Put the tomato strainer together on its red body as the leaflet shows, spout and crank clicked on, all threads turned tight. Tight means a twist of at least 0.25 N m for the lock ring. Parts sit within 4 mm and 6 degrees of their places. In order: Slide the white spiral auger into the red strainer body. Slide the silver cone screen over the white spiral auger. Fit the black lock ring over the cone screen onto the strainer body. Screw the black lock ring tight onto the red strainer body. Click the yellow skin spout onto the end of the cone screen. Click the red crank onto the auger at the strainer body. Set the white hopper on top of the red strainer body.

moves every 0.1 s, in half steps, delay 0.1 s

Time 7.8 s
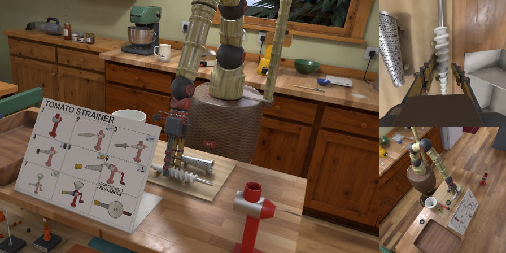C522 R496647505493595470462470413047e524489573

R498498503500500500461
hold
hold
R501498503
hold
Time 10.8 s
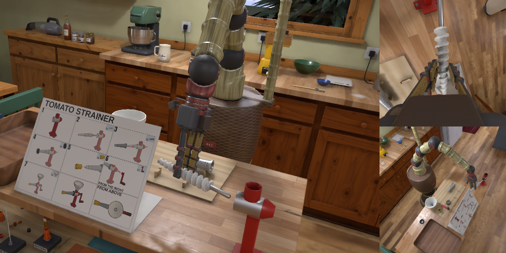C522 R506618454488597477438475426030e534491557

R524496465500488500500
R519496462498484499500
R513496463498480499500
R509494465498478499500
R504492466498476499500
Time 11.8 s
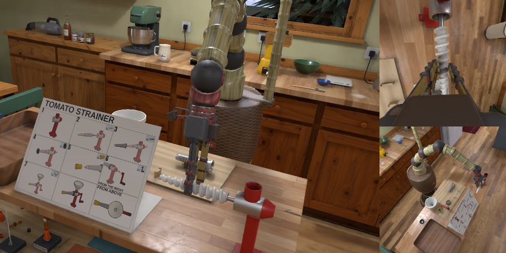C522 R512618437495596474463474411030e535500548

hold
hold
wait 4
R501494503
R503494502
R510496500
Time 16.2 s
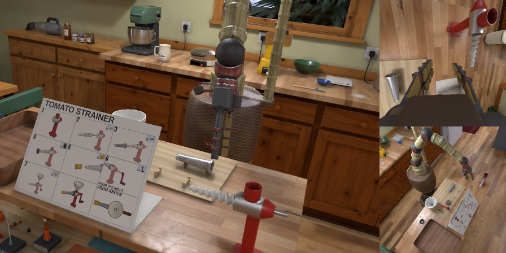C522 R529608471497595469466470411056e544477572

R479542631498498499500
R477548630498498499500
R478552628498498499500
R476552624
R477554620498498499500
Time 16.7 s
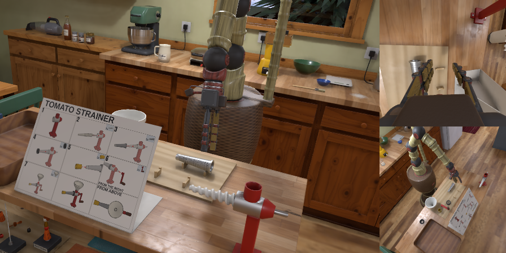C522 R524620504499594467467469411056e541471588

R478550611
R480544600500498500500
R487532576500498500500
R491522549
R495512525
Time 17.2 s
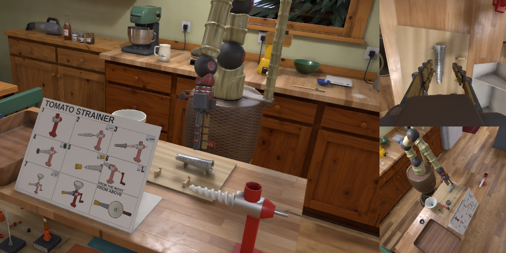C522 R520631528500594465468467411056e540477603

hold
hold
hold
hold
hold
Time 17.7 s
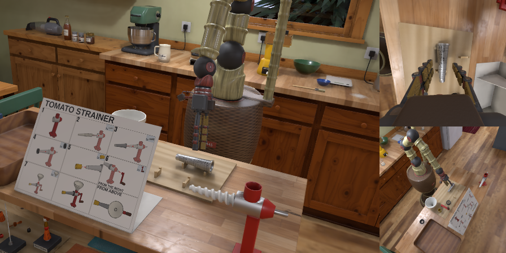C522 R519633529499594466468468411056e540478605

R498506499
R499516494
R500534490501500498500
R501546484
R501550484
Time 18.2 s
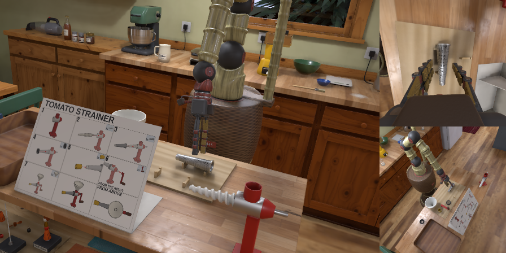C522 R519636528500594467468468411056e540482602

R500542486499500502460
R500528493499500502460
R499514497498500499460
R497502501498500499500
R498498503500500500460
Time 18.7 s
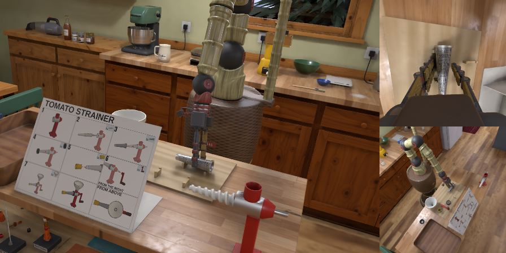C522 R520647525500594467468469411047e538490597

R499496502500500500460e498498489
R501498503500500500465e497500491
R499498502e497502493
Re499502494
hold
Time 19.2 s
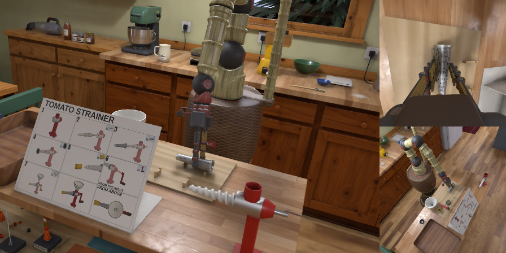C522 R519647525500594467468469411034e538490597

hold
R499490502
R499478502
R498452499
R498430496
R494404481502498501500
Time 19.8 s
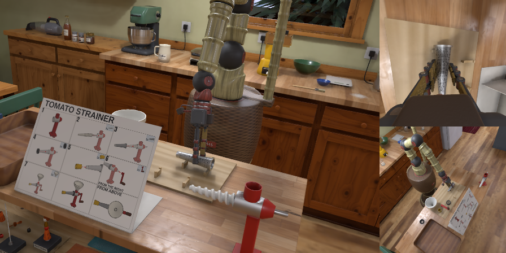C522 R519644524500594467468469411034e539487598

R489390466506498502500
R486384447506498502500e505434496
R482388434506498502500e510466510
R480390423506498502500
R477394417505498503500
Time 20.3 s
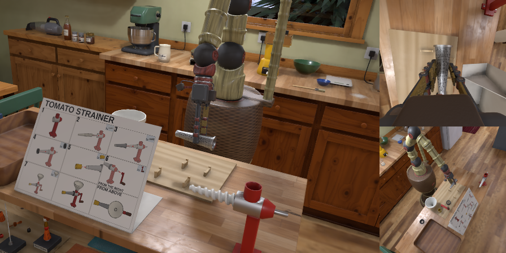C522 R517616513499595470470471409034e540470599

R475404408505498503500
R474408403505498503500
R473414402504498501500
R469418399503498502500
R464426396503496502500
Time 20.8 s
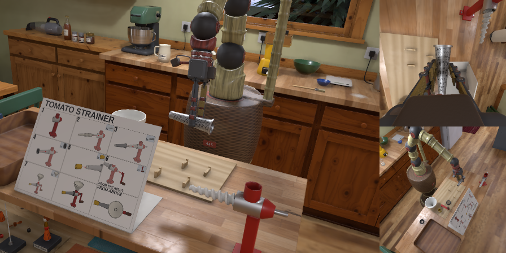C522 R512594492497597475472476407034e539469592

R459438393503496502500
R454458389503498502500
R450478389503498502500
R451510394503498502500
R453540405502498504500
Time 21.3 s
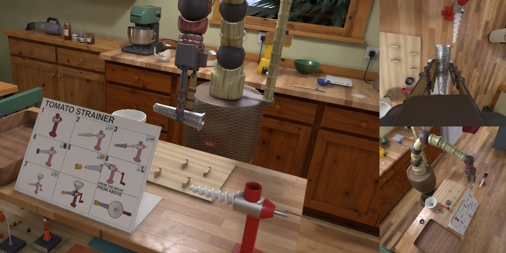C522 R502579463497598480475480405034e533480571

R460574427502498504500
R470596448501498503500
R480606472501498503500
R488598489
R494570498500498500500
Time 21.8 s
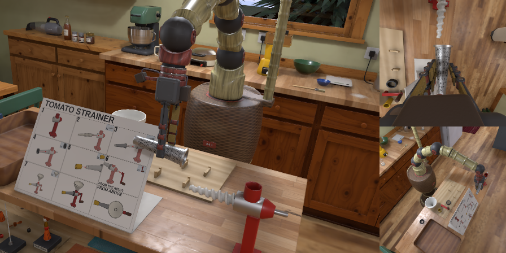C522 R492596443495599485477484404034e526500551

R498542503
R499516504
R499506504
hold
hold
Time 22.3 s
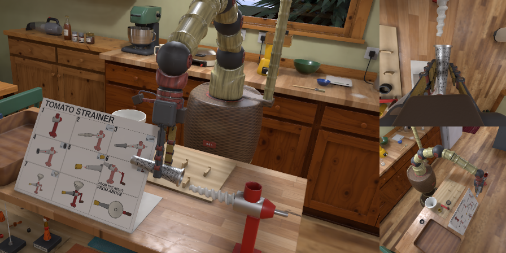C522 R491610442495599485478485404034e525505548

R501500503
R501504506
R504510508
R508514510498502499500
R512518508
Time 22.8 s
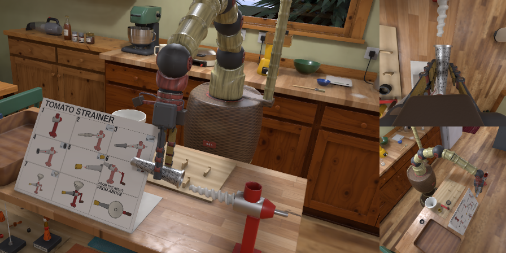C522 R491611442495599485478485404034e525505547

R514518507
R521514502
R526508498500502500500
R532504493498502499500
R537502491498502496500
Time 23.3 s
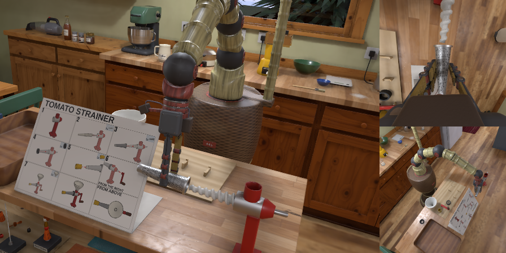C522 R495616442495599485477484404034e527506547

R544500489496504492500
R551500486493506488500
R558502482495508487500
R562500480495508487500
R562498480
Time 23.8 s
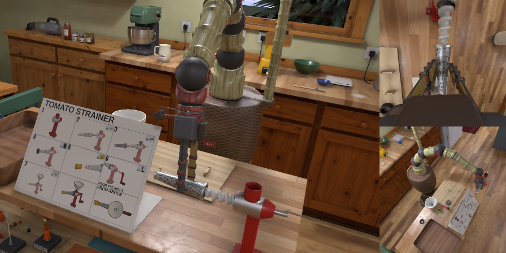C522 R508618438501598482471483406034e531506546

R557496481496502495500
R550496483
R539496485
R531496490
R523494494
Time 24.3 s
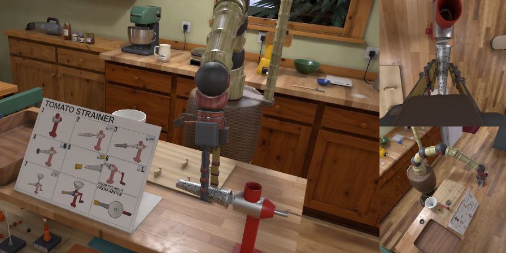C522 R521618433505598480468482407034e536508543

R517494497
R510494500
hold
hold
R502496501500500500526
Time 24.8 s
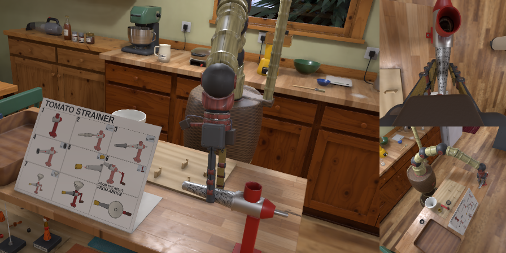C522 R525618431505598480468482407034e538509542

R498498503
hold
hold
hold
hold
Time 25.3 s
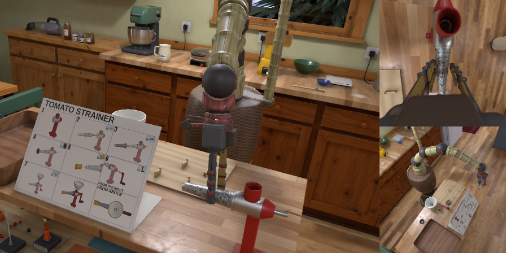C522 R525618431505598480468482407044e538509542

hold
hold
hold
hold
R498484506
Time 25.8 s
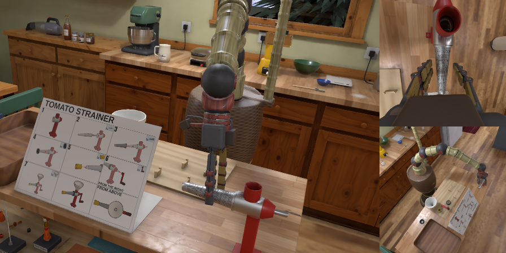C522 R525618431505598480468482407060e537509542

R498468511500502500500
R493442522499508502500
R489428534501516503516
R480432551502530504500
R471450565504546505500
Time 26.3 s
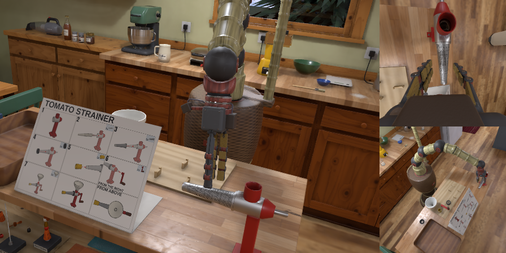C522 R523607436502598479461482410060e538502547

R461484575503560507500
R456510582499568509500
R454530585498572511500
R454532585495574511500
R454536585492574512500
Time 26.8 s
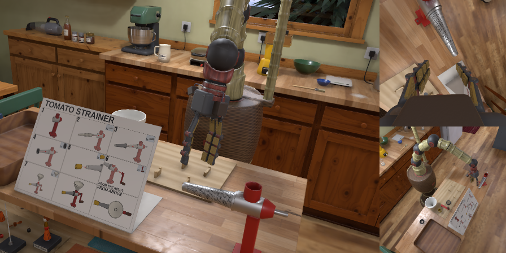C522 R513607455484597482420477444076e540490559

R454538585489572512500
R454536582485572514500
R454536582483572515500
R455536583478570514500
R455536583475568515500
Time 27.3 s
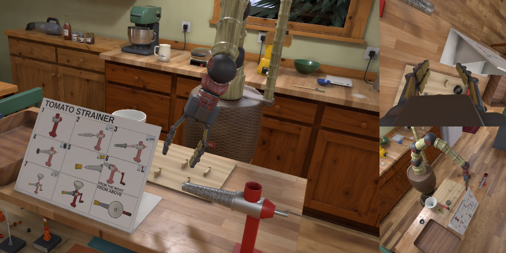C522 R503616474466593486406465500076e541486566

R454536585473568515500
R453536584472568517500
R454538582469566517500e498524503
R454538582464564517500
R455538583462560517500
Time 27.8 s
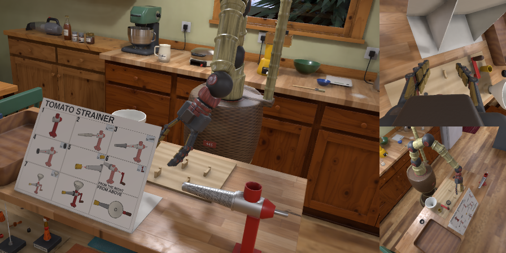C522 R491627497445583491434463565076e541489571

R454534585460560519500
R454534585458558520500
R456536582456554518500
R460534577462546517500
R463530569468536515500
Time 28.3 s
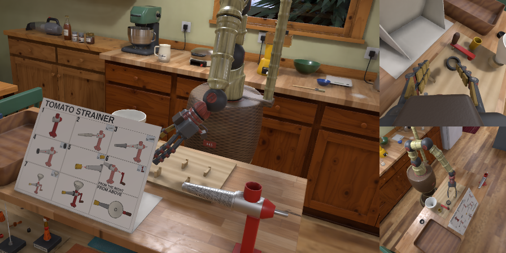C522 R480637518429571495480487597076e540498577

R472522551479524510500
R484514535488512504500
R492502516496504502500
R496500509499502502500
hold
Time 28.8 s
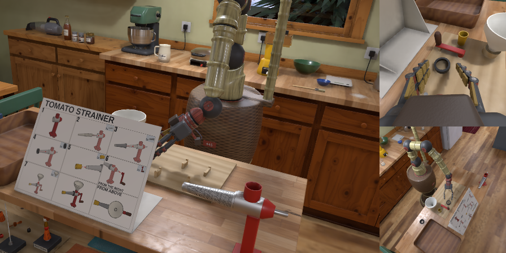C522 R474641527424565497496500600076e539504579

R499498502
hold
hold
R493502503
R487508501
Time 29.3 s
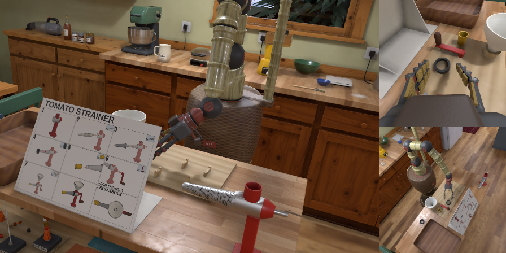C522 R474642527424565497496500600076e539504579

R478516500
R472522498501498498500
R470522499
R473518501500500500460
R483512500498500499460
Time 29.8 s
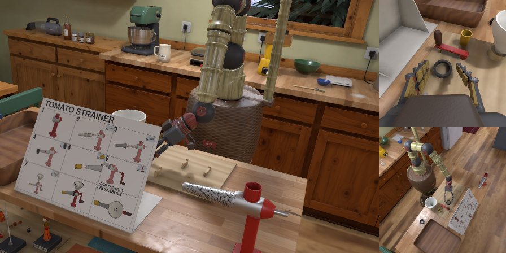C522 R468647527425566497496499600076e535508577

R490506500498500499460
hold
hold
R501496503500500500460
R501496503500500500460
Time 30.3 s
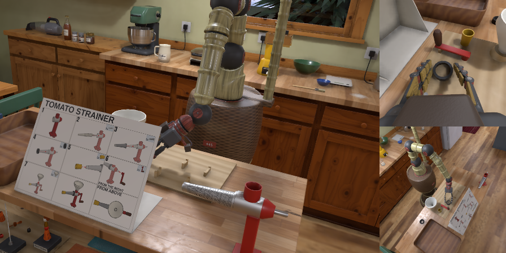C522 R466649526425566497496500600059e534510576

R499498502500500500490
R498498503500500500490
R498498503500500500490
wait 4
R499498502
hold
hold
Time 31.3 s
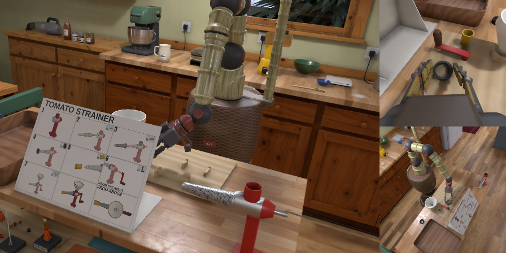C522 R466649526425566497496500600058e534510576

R499488502
R502474501499500497500
R509448494497502491500
R520424485494504481500
R539408468493506468500
R557404452491510460500
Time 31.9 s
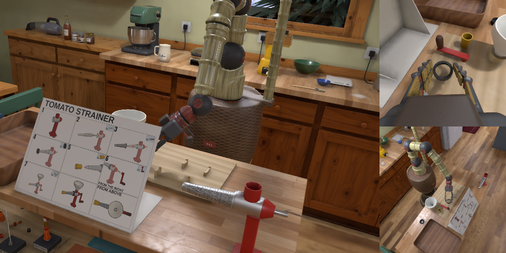C522 R468640525429571496497502600058e535502581

R573412431490512454500
R584426419491512450500
R588438410492512448500
R588444403491514446500
R584446398493514442500
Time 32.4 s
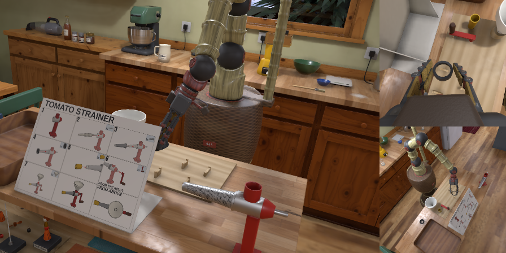C522 R485621510456590495507509599058e537483584

R576446392493516439500
R558450382494516438500
R538456376495516436500
R513466381496516439500
R492474388497514444500
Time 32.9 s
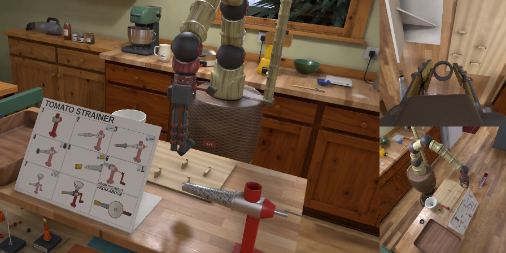C522 R504608478508599494527503596058e529487570

R479488403499512451500
R475502420499512458500
R475514430501512462500
R475522437500510464500
R479536445501508467500
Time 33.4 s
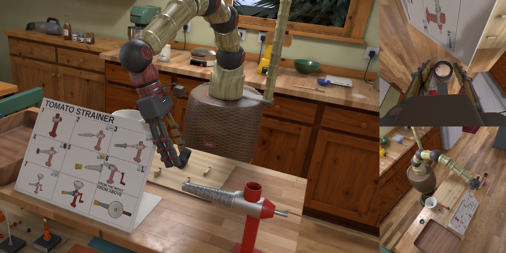C522 R500607454546588492536490593058e512511550

R483548454503508468500
R491544470502506475500
R497536486500504483500
R502518497498504492500
hold
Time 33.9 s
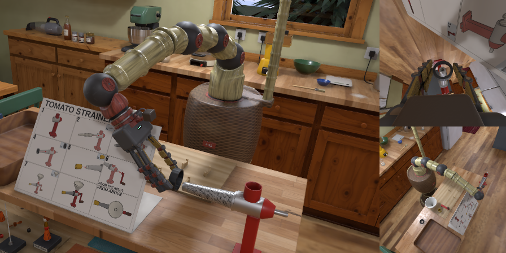C522 R496617442565575491537479590058e501540540

hold
R502498504500500500500
hold
R503500502
R508498503
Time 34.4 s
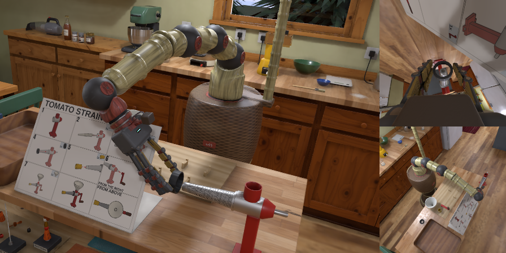C522 R496618442566574490538478590058e500542540

R513498502
R520500499
R531502494
R541502489
R556498482
